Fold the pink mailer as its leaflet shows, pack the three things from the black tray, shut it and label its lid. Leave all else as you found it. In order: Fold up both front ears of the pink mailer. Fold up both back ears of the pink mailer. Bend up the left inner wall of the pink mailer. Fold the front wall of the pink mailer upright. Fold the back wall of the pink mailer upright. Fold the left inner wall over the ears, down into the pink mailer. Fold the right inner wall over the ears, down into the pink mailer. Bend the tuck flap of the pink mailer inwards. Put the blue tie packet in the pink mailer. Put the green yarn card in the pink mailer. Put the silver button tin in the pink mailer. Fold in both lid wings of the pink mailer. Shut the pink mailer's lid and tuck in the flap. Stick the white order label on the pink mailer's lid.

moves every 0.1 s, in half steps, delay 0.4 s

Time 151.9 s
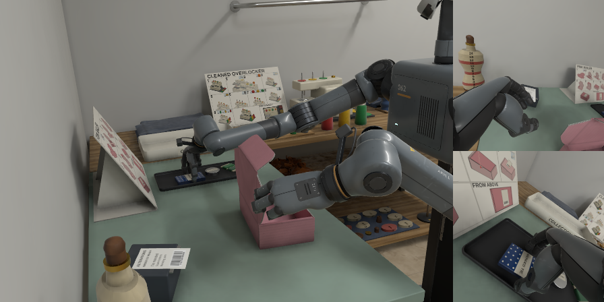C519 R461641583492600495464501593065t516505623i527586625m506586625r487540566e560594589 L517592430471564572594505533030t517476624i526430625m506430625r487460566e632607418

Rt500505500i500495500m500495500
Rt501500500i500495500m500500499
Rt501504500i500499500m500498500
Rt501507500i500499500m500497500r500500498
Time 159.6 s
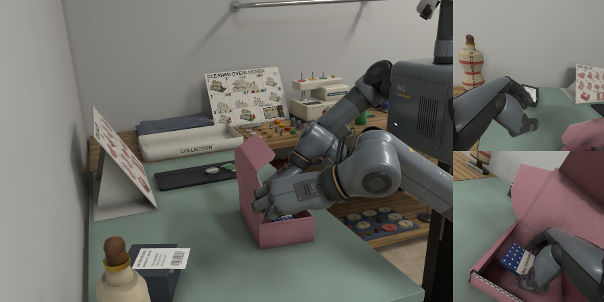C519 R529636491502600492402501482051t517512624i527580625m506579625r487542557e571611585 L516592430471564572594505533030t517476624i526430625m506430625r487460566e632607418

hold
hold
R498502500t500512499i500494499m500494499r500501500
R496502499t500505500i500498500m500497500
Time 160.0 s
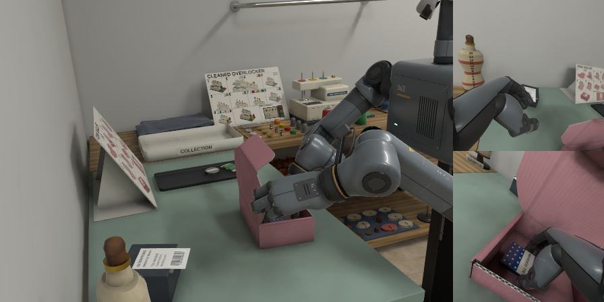C519 R529642491502600492402500482051t517512624i527580625m506579625r487542557e574614587 L516592430471564572594505533030t517476624i526430625m506430625r487460566e632607418

R498498500t500499500i500501500m500501500r500499500
R500492500r500499500
R500474500t500499500i500502500m500502500
R500454500t500498500i500503500m500502500
R500438500t500497500i500504500m500504500
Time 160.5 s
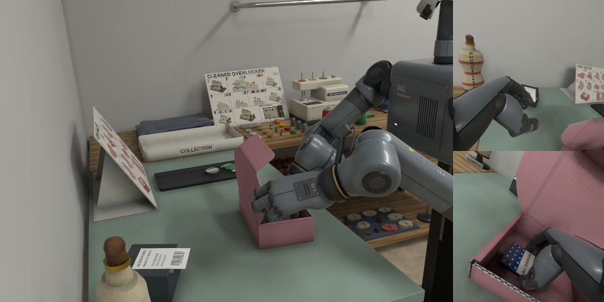C519 R528642492502600492402500483052t516511624i527580625m506579625r486543557e574614587 L516592430471564572594505533030t517476624i526430625m506430625r487460566e632607418

R500428500r500500502
R500428500t500499500r500499505
R501436506r500499505e481478493
R495460538500498500500r500499506
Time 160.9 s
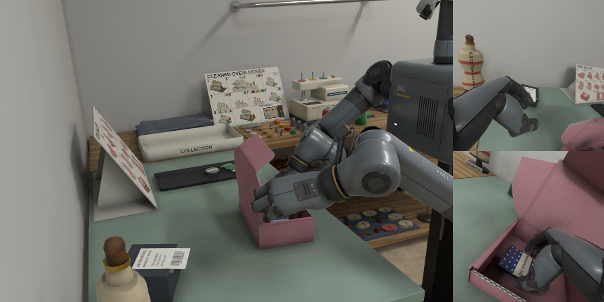C519 R528635492502600491402500482057t516509624i527583625m506582625r487542557e573612586 L516592430471564572594505533030t517476624i526430625m506430625r487460566e632607418

R488486575502494500500r500500505
R484500605502492500500r500500504
R482500619502492500500
R481500625502490500500
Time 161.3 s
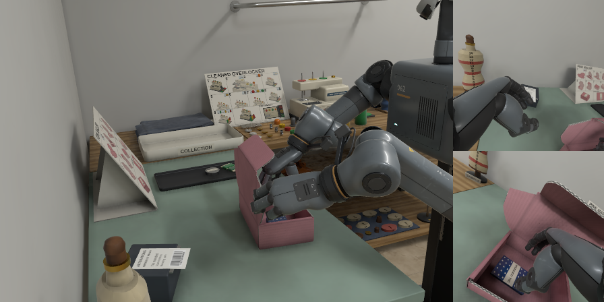C519 R528621493502600491402500482061t516508624i527585625m506585625r487540562e569609583 L516592430471564572594505533030t517476624i526430625m506430625r487460566e632607418

R481500627502490500500e552484612
R481500627502490500500
R479500624502490500500
R475500624504488501500
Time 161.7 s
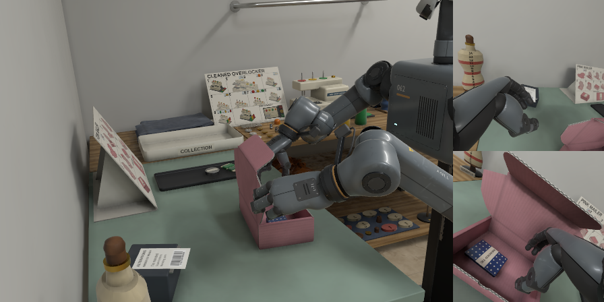C519 R525620516502600492403500476061t516508624i527585625m506585625r487540566e574609601 L516592430471564572594505533030t517476624i526430625m506430625r487460566e632607418

R471500623504486501500
R466502621504482501500
R460502620504480501500
R454502619504478501500
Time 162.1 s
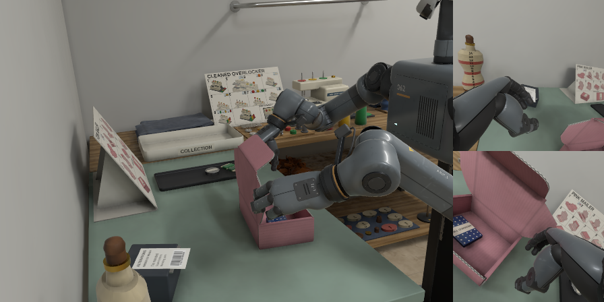C519 R520620543501600493405499468061t516508624i527585625m506585625r487540566e587605624 L516592430471564572594505533030t517476624i526430625m506430625r487460566e632607418

R452504619506476501500
R452504617506474501500e510478515
R453504613506474501500
R458502601504478503500
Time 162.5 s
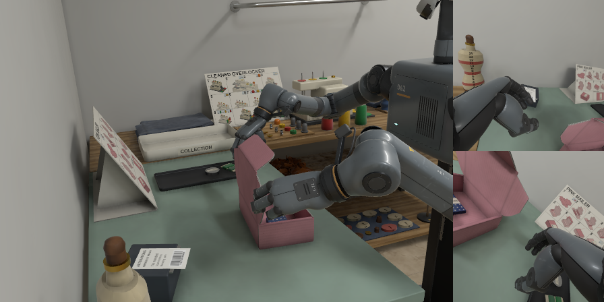C519 R512620570501600496411499455061t516508624i527585625m506585625r487540566e599597638 L516592430471564572594505533030t517476624i526430625m506430625r487460566e632607418

R464504586504482503500
R478516558504488501500
R488524531504494501500
R494518511502498500500
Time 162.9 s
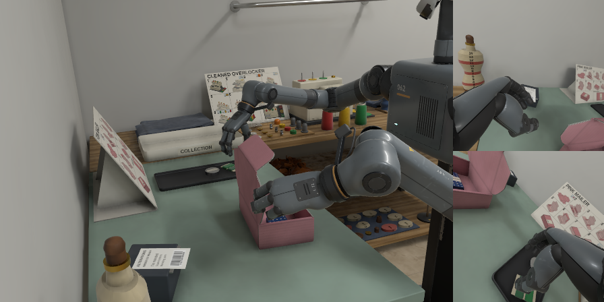C519 R502621595501600499421500439061t516508624i527585625m506585625r487540566e601592642 L516592430471564572594505533030t517476624i526430625m506430625r487460566e632607418

hold
hold
R502500500
R502506500
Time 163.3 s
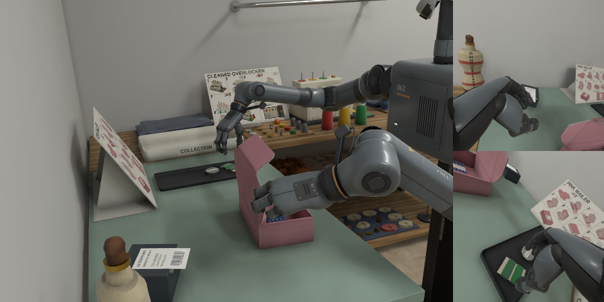C519 R498625605500600500426500433061t516508624i527585625m506585625r487540566e600591642 L516592430471564572594505533030t517476624i526430625m506430625r487460566e632607418

R500528500500498500500
R500554500
R500568502
R502568502500498500500
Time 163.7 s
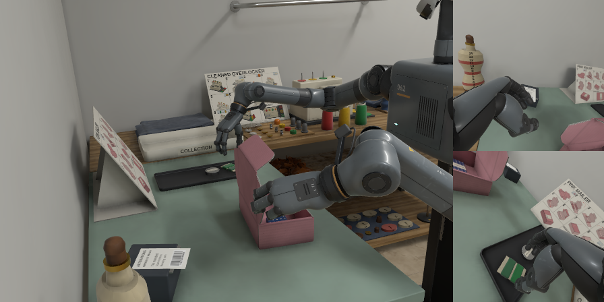C519 R498625606500600500426500433061t516508624i527585625m506585625r487540566e600591642 L516592430471564572594505533030t517476624i526430625m506430625r487460566e632607418

R502554500
R502538500
R500518500
Rt500501500
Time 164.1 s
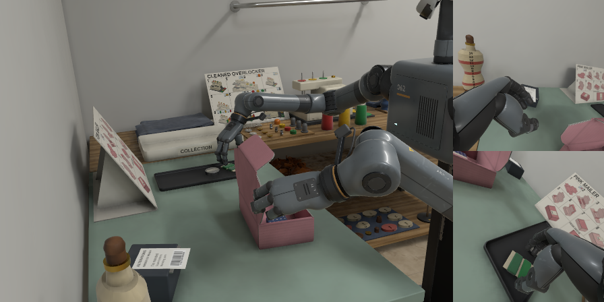C519 R498637606500600500426500432061t516508624i527585625m506585625r487540566e600595640 L516592430471564572594505533030t517476624i526430625m506430625r487460566e632607418

Rt501501500m500501500
hold
Rt501503500i500498500m500497500
R502506502t500505500i500495500m500495500
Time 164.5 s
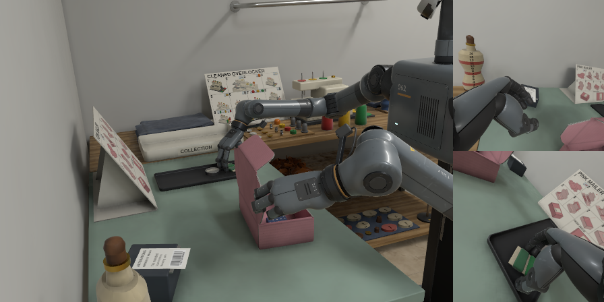C519 R498642606499600500427499432060t516508624i527585625m506585625r487540566e601597639 L517592430471564572594505533030t517476624i526430625m506430625r487460566e632607418

R502500502
Rt500505500m500495500
R500500500t500504500i500495500m500495500
Rt500504500i500495500m500495500
Rt500504500i500495500m500495500
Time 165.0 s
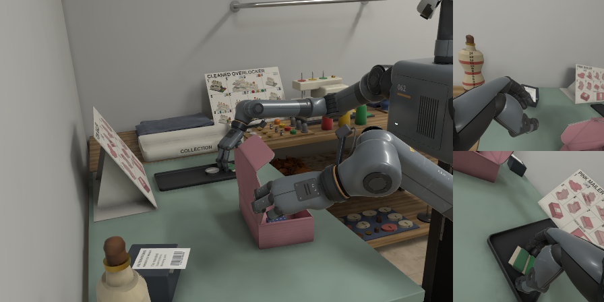C519 R498642606499600500427499432056t517510624i527583625m506582625r487540566e601597639 L516592430471564572594505533030t517476624i526430625m506430625r487460566e632607418

Rt500499500i500495500m500499500
Ri500495500
Rt500501500i500499500m500499500
Rt501508499i500499499m500497499r500500499
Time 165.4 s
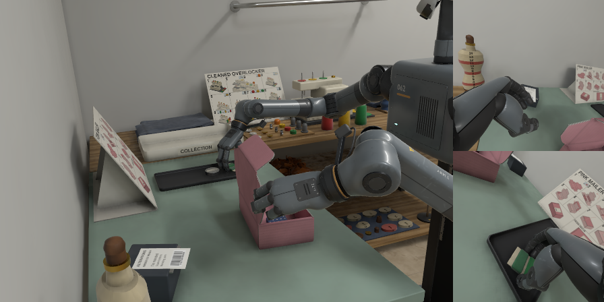C519 R498642606500600500427500432047t517514624i526578625m506576625r487540566e601597639 L516592430471564572594505533030t517476624i526430625m506430625r487460566e632607418

Rt501513498i500497499m500494498r500500497
Rt501515498i500494499m500493498
R500496500r500500497
R502474500i499493499m500492498r500500497
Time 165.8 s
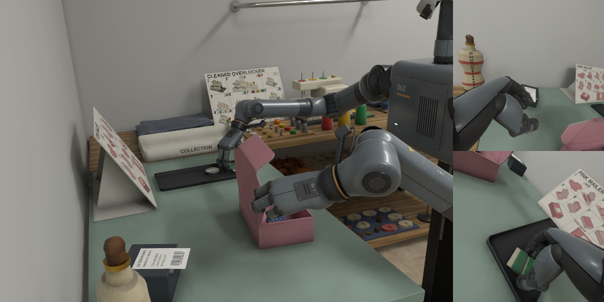C519 R498642606500600500427500432046t516513624i526576625m506575625r487540566e601597639 L516592430471564572594505533030t517476624i526430625m506430625r487460566e632607418

R503448494r500500497
R512432471500506500500r500500497
R524432443500514500500
R536450412500520500500r500501497
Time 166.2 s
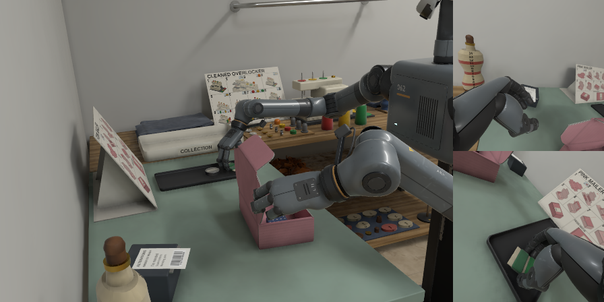C519 R498641606500600500427500432043t517516623i526576624m506575624r487540563e601597639 L516592430471564572594505533030t517476624i526430625m506430625r487460566e632607418

R545470389498524500500
R548480379498526502500
R550482380498526502500r500501499
R550480380498526500500
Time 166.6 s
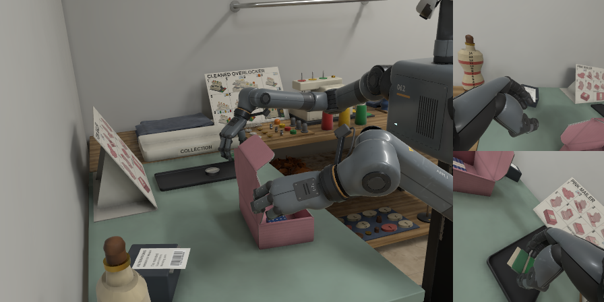C519 R501627598500600501422500437043t517515623i526576624m506575624r487540559e602593641 L516592430471564572594505533030t517476624i526430625m506430625r487460566e632607418

R548480379498526500500
R541486378498522500500
R535492376498518500500
R527496374498514500500
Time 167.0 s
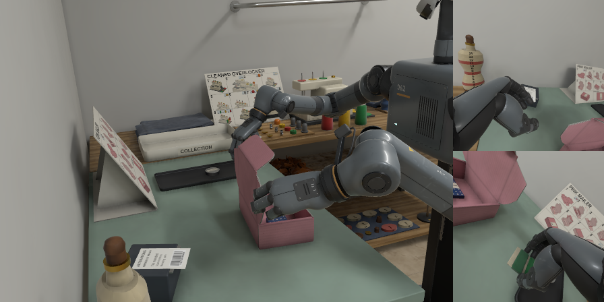C519 R511624575500600501413500451043t517515623i526576624m506575624r487542557e601596640 L516592430471564572594505533030t517476624i526430625m506430625r487460566e632607418

R521500374498512500500
R519502371498510500500
R521502372500510500500
R521502372500508502500
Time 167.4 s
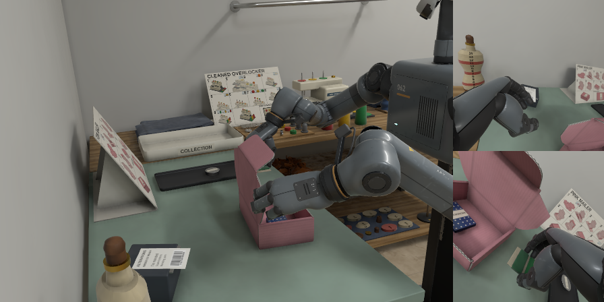C519 R521620545500600500405500468043t517515623i526576624m506575624r487542557e589602628 L516592430471564572594505533030t517476624i526430625m506430625r487460566e632607418

R519504373498508502500e457500387
R518518381498508500500e470498395
R516534397500508500500e488502410
R511558435500506500500e505510450
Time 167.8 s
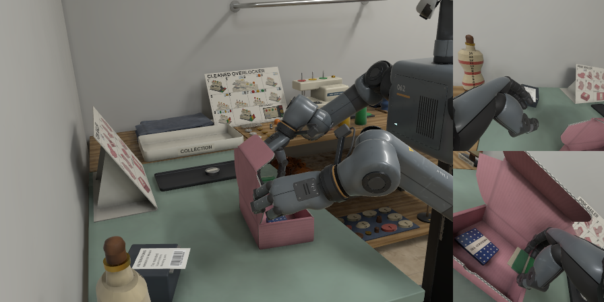C519 R525621517500600500403500476043t517515623i526576624m506575624r487542557e575607606 L516592430471564572594505533030t517476624i526430625m506430625r487460566e632607418

R505572474
R500566498
R500546502
R500524502
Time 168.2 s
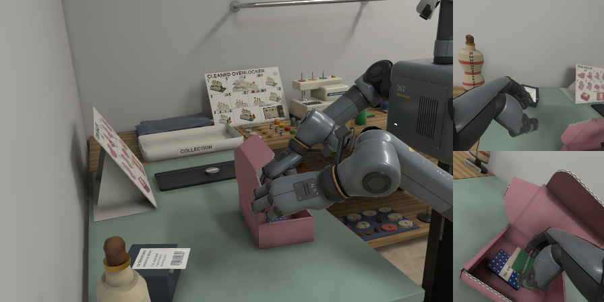C519 R529626493500600501402500481043t517515623i526576624m506575624r487542557e568607584 L516592430471564572594505533030t517476624i526430625m506430625r487460566e632607417

hold
hold
R500500502
Rt501510499i500495500m500495499
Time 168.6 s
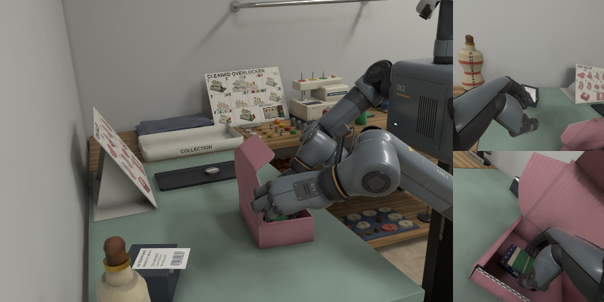C519 R529638491500600501402501482043t517515623i526576624m506574624r487542557e571611582 L516592430471564572594505533030t517476624i526430625m506430625r487460566e632607418

R500502500t500503500i500498500m500498500
R498504500500500502500t500499500i500501500m500501500
R498500500t500499500i500501500m500501500
R500494502t500499500i500502500m500502500
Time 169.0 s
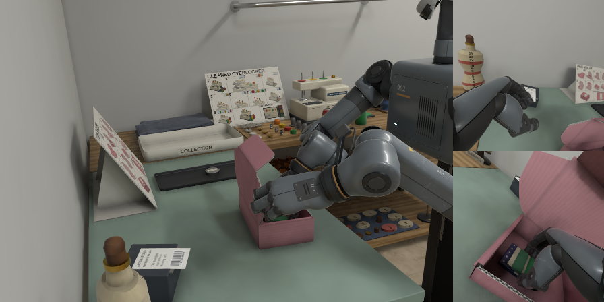C519 R529639491500600500402500482043t517515623i526576624m506575624r487542557e572611583 L516592430471564572594505533030t517476624i526430625m506430625r487460566e632607418

R500476500t500498500i500503500m500503500
R500460500t500495500i501506500m500507500r500499501
R502446500t500491500i501510500m500511500r500499505
R502440500r500499505e483480492
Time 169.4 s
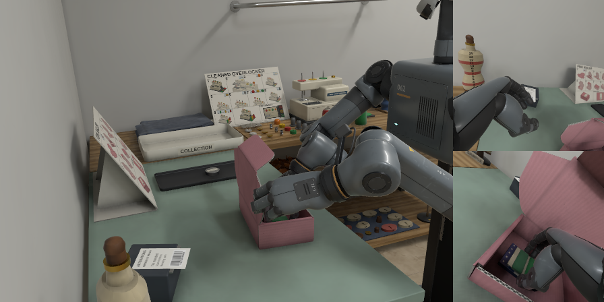C519 R529639491500600500402500482047t516513623i526577625m506576625r487542557e572611583 L516592430471564572594505533030t517476624i526430625m506430625r487460566e632607418

R500438500t500496500m500506500r500499506
R497444508i500502500r500499505
R495466538
R490488575r500500502
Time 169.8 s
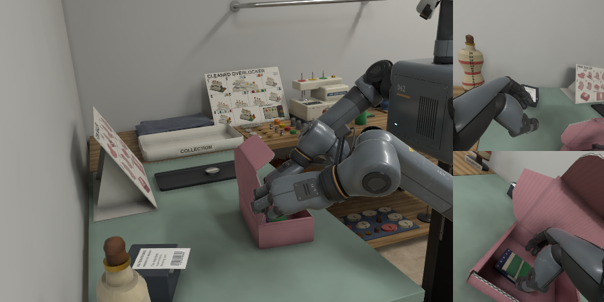C519 R529630492499600500402499482062t516507623i527585625m506585625r487541560e570610582 L516592430471564572594505533030t517476624i526430625m506430625r487460566e632607418

R484500607500498498500r500500501
R482500623500496498500e529504611
R481500627500496500500e539496614
R481500627e550492610
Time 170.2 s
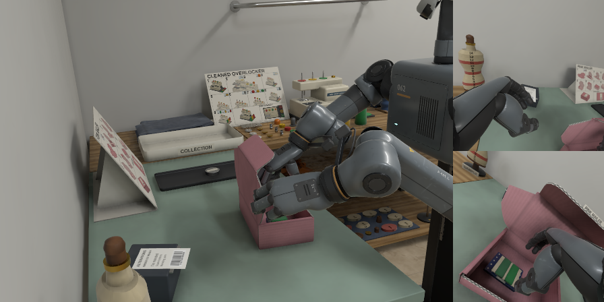C519 R528620497499600500402499482067t516505623i527588625m506589625r487540566e568606582 L516592430471564572594505533030t517476624i526430625m506430625r487460566e632607418

R481500627500498500500
R477500626502496498500
R467500623502496498500
R455500621502496500500
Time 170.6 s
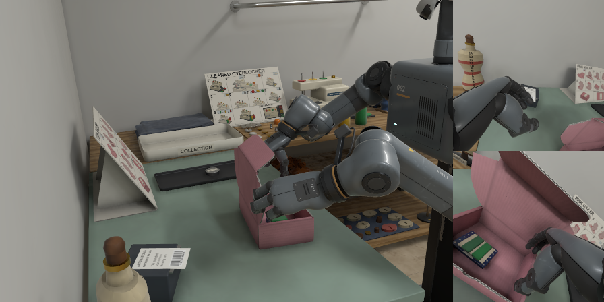C519 R524620523499600500402499480067t516505623i527588625m506589625r487540566e574608605 L516592430471564572594505533030t517476624i526430625m506430625r487460566e632607418

R442502613500494500500
R427502605500494500500
R418502600502494500500
R414504597502492500500
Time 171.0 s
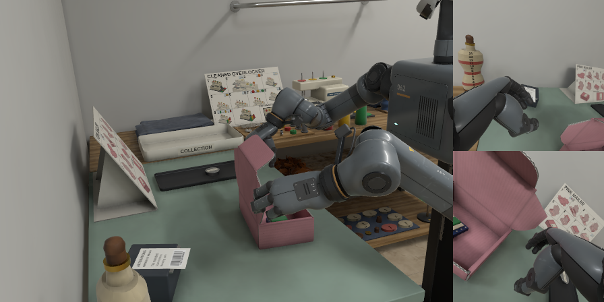C519 R518620550500600500403500477067t516505623i527588625m506589625r487540566e587604626 L516592430471564572594505533030t517476624i526430625m506430625r487460566e632607418

R415502595502492500500
R417502594502494500500
R426500585500494500500
R438504570
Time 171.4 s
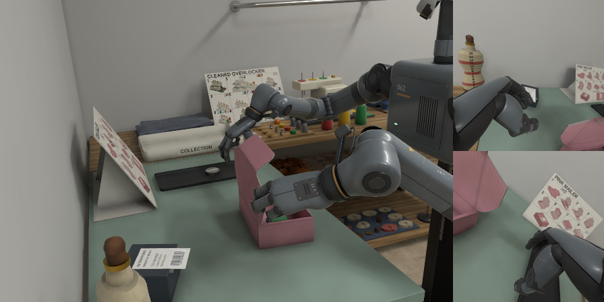C519 R502621573500600500404500472067t516505623i527588625m506589625r487540566e593598634 L516592430471564572594505533030t517476624i526430625m506430625r487460566e632607418

R457514547502498502500
R478524525502498502500
R493520509
hold
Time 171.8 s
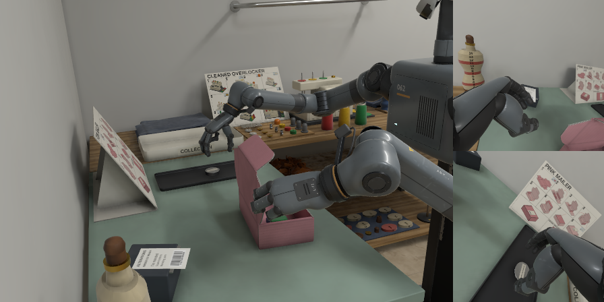C519 R485621593501600499406500467067t516505623i527588625m506589625r487540566e589593634 L516592430471564572594505533030t517476624i526430625m506430625r487460566e632607418

hold
hold
hold
R500528498t501498500i500503500m500502500
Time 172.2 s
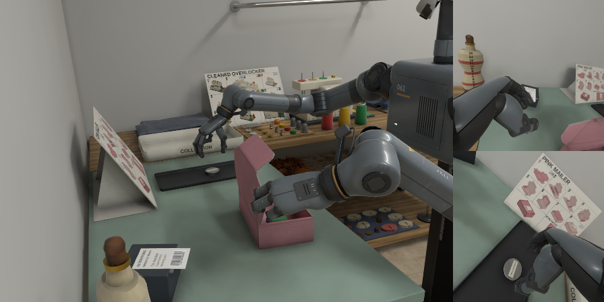C519 R480625598500600500406500466067t516505623i527588625m506589625r487540566e587593633 L516592430471564572594505533030t517476624i526430625m506430625r487460566e632607418

R500556498t501497500m500503500
R500568498i500503500
R501564496500498500500
R502552498
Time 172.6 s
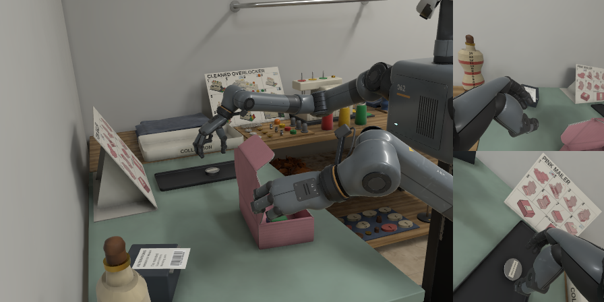C519 R480625597499600500406499466068t516505623i527588625m506589625r487540566e587593633 L516592430471564572594505533030t517476624i526430625m506430625r487460566e632607418

R502534498
R500518500
hold
hold
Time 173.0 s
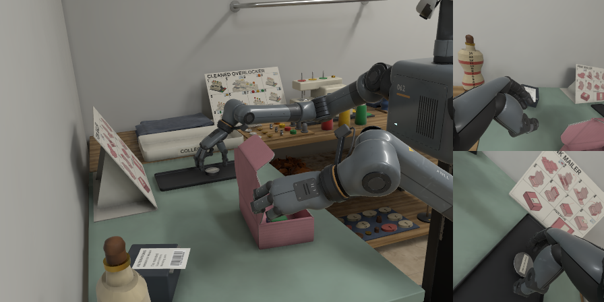C519 R480640597500600500406500465073t517502623i528592625m506592625r487540566e588598631 L516592430471564572594505533030t517476624i526430625m506430625r487460566e632607418

R500504500t499500500
Rt499504500i500497500m500497500
R500502500t500506500i500495500m500495500
R500500500
Rt500506500i500495500m500495500
Rt500506500i500495500m500495500
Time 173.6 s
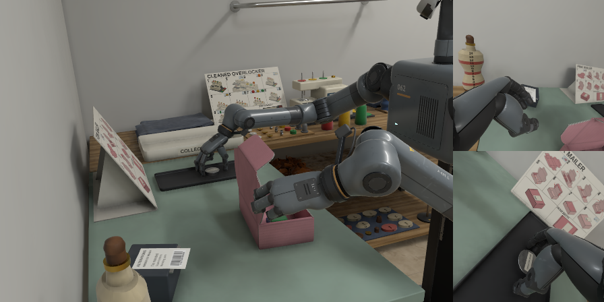C519 R480642597500600500406500465074t517502623i528592625m506591624r487540566e589599630 L516592430471564572594505533030t517476624i526430625m506430625r487460566e632607418

Rt500506500i500495500m500495500
Rt500506500i500495500m500495500
Rt500505500i500495500m500495500
Rt500505500i500495500m500495500
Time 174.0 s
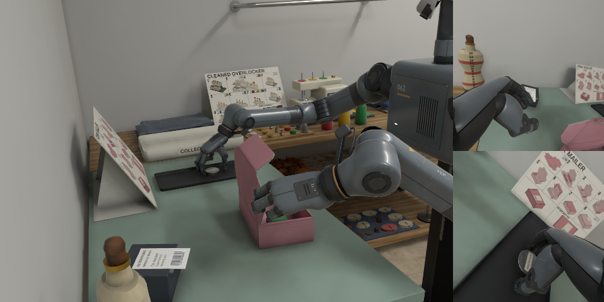C519 R481642597500600500406500465064t517506623i527587625m506586624r487540566e589599630 L516592430471564572594505533030t517476624i526430625m506430625r487460566e632607418

Rt500505500i500495500m500495500
Rt500500501i500495500m500499500
Rt500501500i500499500
Rt500506500i500499500m500498500
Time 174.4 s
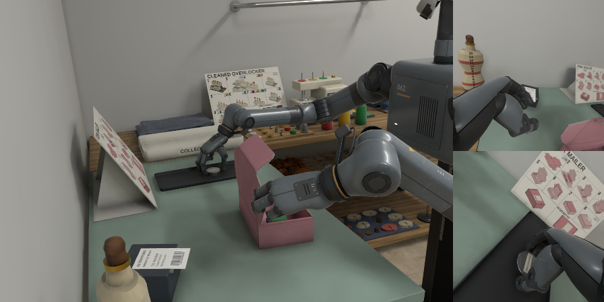C519 R481642597500600500406500465053t517511623i527581625m506580625r487540566e589599630 L516592430471564572594505533030t517476624i526430625m506430625r487460566e632607418

Rt501512499i500497499m500495499r500500497
Rt501515498i500494499m500493498
R500496500r500500497
R500474500t501514498i499493499m500493498r500500497
R500442500500502500500r500500497
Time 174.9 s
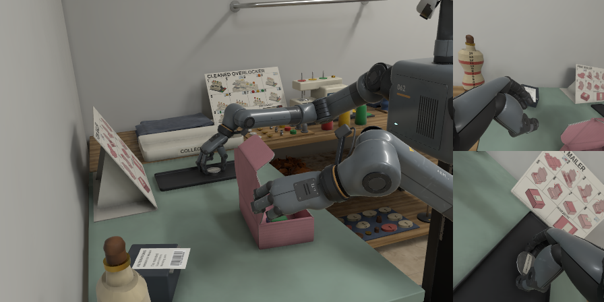C519 R481642597500600500406500465049t517512624i526578625m506578625r487540566e588599630 L516592430471564572594505533030t517476624i526430625m506430625r487460566e632607418

R502408498500506500500r500500497
R511394491500508500500r500500497
R540420459500508500500
R573462423500508500500
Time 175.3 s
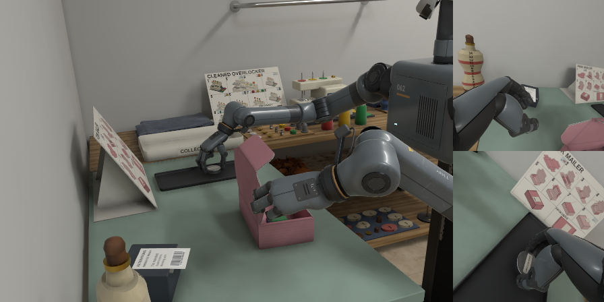C519 R480639597500600500406500465047t517514623i526577624m506577624r487540562e588599631 L516592430471564572594505533030t517476624i526430625m506430625r487460566e632607418

R592490403498508500500m500493499r500501498
R594500400498506500500
R596504400498504500500e518518500
R594502398500504500500r500502499
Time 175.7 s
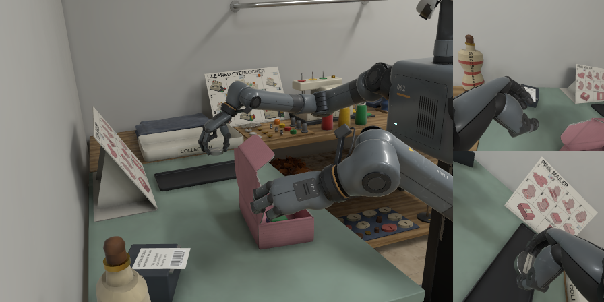C519 R486621591500600500404500471047t517514623i526577624m506577624r487540559e588594634 L516592430471564572594505533030t517476624i526430625m506430625r487460566e632607418

R587502393500504498500
R574502387498504498500
R551502378498504500500
R530502369498504500500
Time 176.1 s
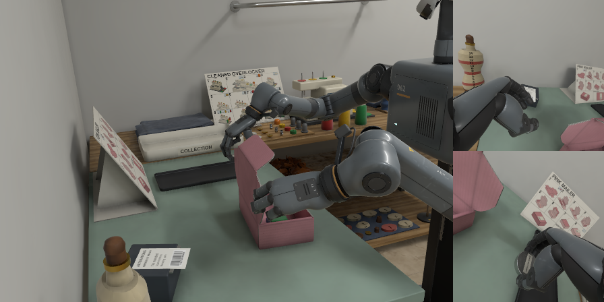C519 R507620570499600500403499475047t517514623i526577624m506577625r487541557e594598635 L516592430471564572594505533030t517476624i526430625m506430625r487460566e632607418

R520504365498504498500
R520508367498504498500
R518526381500504500500e456514407
R515550401e475514428
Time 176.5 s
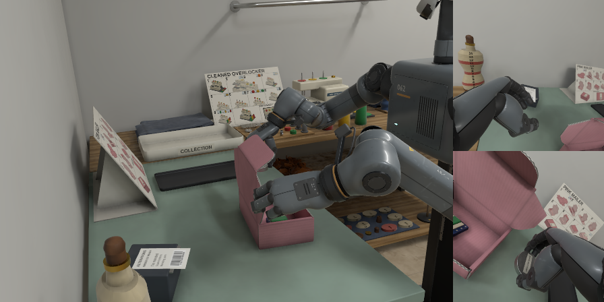C519 R520620544499600500402499479047t517514623i526577624m506577625r486543556e588604626 L516592430471564572594505533030t517476624i526430625m506430625r487460566e632607418

R510574443e501520466
R503584480e521522497
R500572500e523518511
R501550504
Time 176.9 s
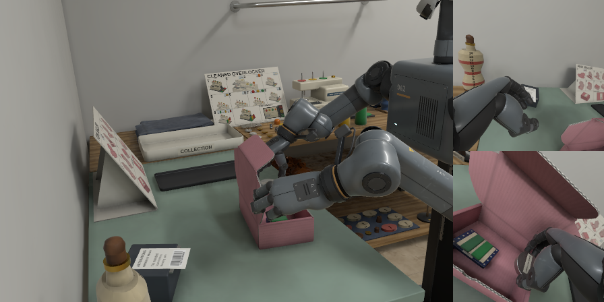C519 R524624517500600501402500482047t517514623i526577624m506577625r486543556e575608605 L516592430471564572594505533030t517476624i526430625m506430625r487460566e632607418

R499528504
hold
R500500500
hold
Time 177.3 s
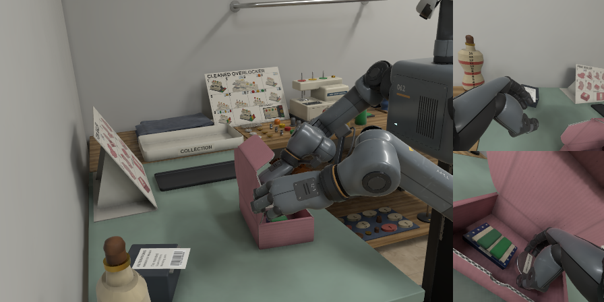C519 R525640512500600500402500482047t517514623i526577624m506577625r486543556e576612601 L516592430471564572594505533030t517476624i526430625m506430625r487460566e632607418

Rt501510499i500495500m500494499
R498500500t500504500i500498500m500498500
R498502500t500499500i500501500m500501500
R498498502t500499500i500501500m500501500
R500492502t500498500i500502500m500502500
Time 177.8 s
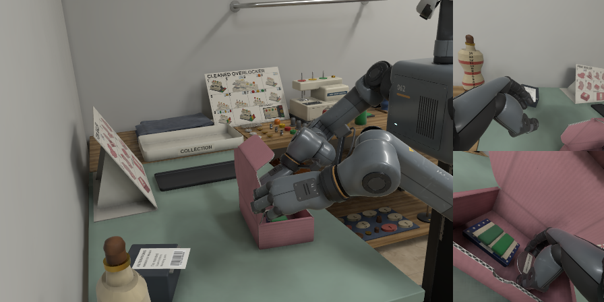C519 R525642512500600500402500482047t517514623i526577624m506577625r486543556e577613601 L516592430471564572594505533030t517476624i526430625m506430625r487460566e632607418

R500474500t500498500i500502500m500502500
R500454500t500495500i501506500m500506500r500499502
R500436500t500494500i501508500m500508500r500499505
R500428500r500497506
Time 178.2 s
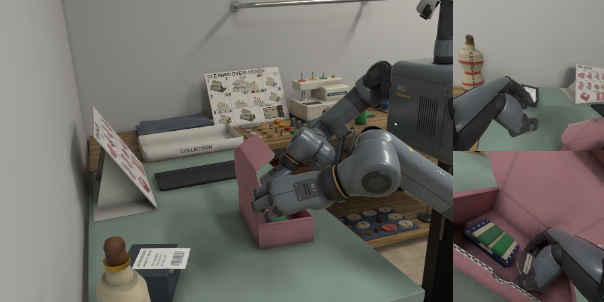C519 R525642512500600500402500482050t517512623i526578625m506579625r486543556e577613601 L516592430471564572594505533030t517476624i526430625m506430625r487460566e632607418

R500428500r500498506
R503434506r500499505e478478495
R509448536500490500500r500500504
R516462573500478500500
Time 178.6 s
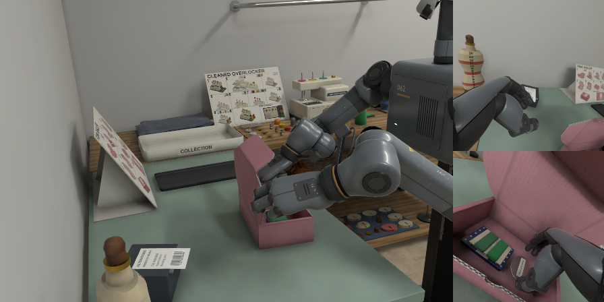C519 R525635512500600500402500482058t516509623i527583625m506583625r487542557e575611600 L516592430471564572594505533030t517476624i526430625m506430625r487460566e632607418

R521462602494472499500
R515454611486472498500
R495450594466488495500
R473448569448506493500
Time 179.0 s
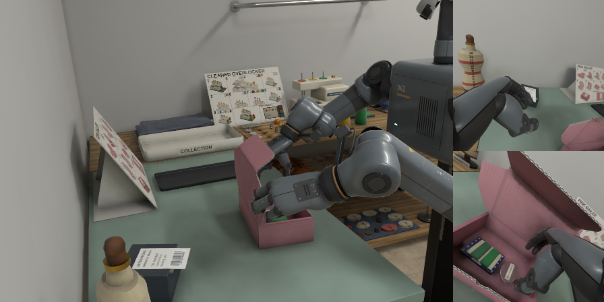C519 R526619515500600500402500479066t516505623i527587625m506588625r487540565e572607601 L516592430471564572594505533030t517476624i526430625m506430625r487460566e632607418

R459450553441516490500
R454454544439520490500
R456456541441522490500
R461460537445520491500
